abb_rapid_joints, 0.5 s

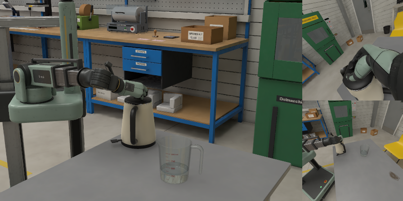R joints -35 97 63 63 62 -87 -13, 350 463 222, -77 27 -57, 34 94 0, 29, tips 15 16 124, 15 77 125, 6 44 74, -10 40 66. Torso joints 485. Camera 1891 243 662, -94 17 -29, 18 98 0
MoveAbsJ [-35.0,96.8,62.9,62.9,62.0,-86.8,-13.3], vmax, fine, tool0;
g_MoveTo 29.2;
Set_thumb [15.2,16.3,124.2];
Set_index [15.2,77.4,125.4];
Set_middle [5.9,43.6,74.2];
Set_ring [-10.2,40.2,66.1];
Set_torso [484.9];

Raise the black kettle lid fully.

MoveAbsJ [-35.3,96.5,62.0,62.0,61.9,-86.4,-13.3], vmax, fine, tool0;
g_MoveTo 21.7;
Set_thumb [15.2,22.5,124.0];
Set_index [15.2,69.8,125.2];
Set_middle [5.7,43.1,74.5];
Set_ring [-10.2,40.2,66.0];
